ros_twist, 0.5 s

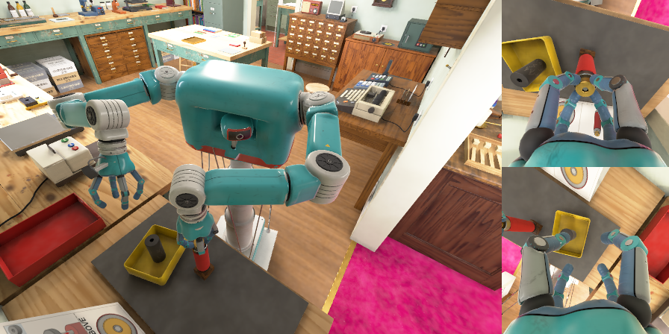R 488 -160 1120, 38 10 -92, -45 -85 -28, 62, tips 0 -38 123, 37 0 123, 0 38 124, -38 0 123. L 493 57 1043, -2 -2 -100, -63 78 -1, 23, tips 0 18 124, 18 0 124, 0 -18 124, -18 0 123. Base. Camera 763 259 1595, -72 -20 -67, -31 95 5

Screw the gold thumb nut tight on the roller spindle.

right_twist: {linear: {x: 0.000, y: 0.000, z: 0.000}, angular: {x: 0.00, y: 0.00, z: 0.00}}
right_gripper: {position: 0.062}
right_thumb: {thumb_x: 0.000, thumb_y: 0.000, thumb_z: 0.000}
right_index: {index_x: 0.000, index_y: 0.000, index_z: 0.000}
right_middle: {middle_x: 0.000, middle_y: 0.000, middle_z: 0.000}
right_ring: {ring_x: 0.000, ring_y: 0.000, ring_z: 0.000}
left_twist: {linear: {x: 0.001, y: -0.001, z: -0.001}, angular: {x: 0.03, y: 0.02, z: 1.53}}
left_gripper: {position: 0.035}
left_thumb: {thumb_x: 0.000, thumb_y: 0.014, thumb_z: 0.002}
left_index: {index_x: 0.015, index_y: 0.000, index_z: 0.002}
left_middle: {middle_x: 0.000, middle_y: -0.015, middle_z: 0.002}
left_ring: {ring_x: -0.016, ring_y: 0.000, ring_z: 0.002}
cmd_vel: {linear: {x: 0.000, y: 0.000}, angular: {z: 0.000}}
